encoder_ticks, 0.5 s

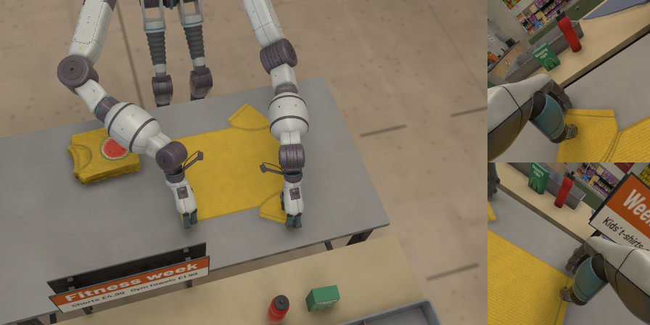R joints 92 32 -76 72 45 -57 47, 942 -164 38, 0 1 -100, 100 1 0, 42, tips 22 27 153, 30 89 154, 6 89 154. L joints 84 13 -37 45 27 -59 17, 1032 185 29, -1 0 -100, -100 0 1, 42, tips 22 -27 153, 30 -89 155, 6 -90 154. Torso joints 460. Base. Camera 1715 -312 1795, -46 20 -87, 27 96 7
3098,2412,1186,2871,2560,1394,2582,42,22,27,153,30,89,154,6,89,154,3006,2197,1624,2564,2359,1371,2247,42,22,-27,153,30,-89,155,6,-90,154,460,0,0,2048

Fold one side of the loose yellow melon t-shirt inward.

3092,2413,1186,2874,2556,1397,2585,42,22,27,154,30,89,154,6,89,154,3000,2199,1624,2569,2357,1373,2250,42,22,-27,153,30,-89,155,6,-90,154,460,0,0,2048
